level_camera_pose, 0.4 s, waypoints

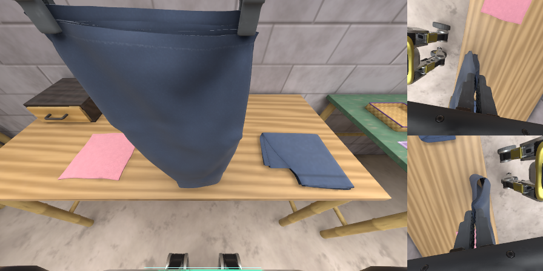R 52 29 212, 0 100 5, 1 5 -100, 5. L -184 27 211, 0 100 6, -1 -6 100, 5. Base. Head 0 48. Camera 1335, 0 74 67, 100 0 0
R513507303500600505501505400005 L454507303500600506499494600005 B500500500 E500500

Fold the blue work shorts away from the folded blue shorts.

R513507303500600505501505400007 L454507303500600506499494600007
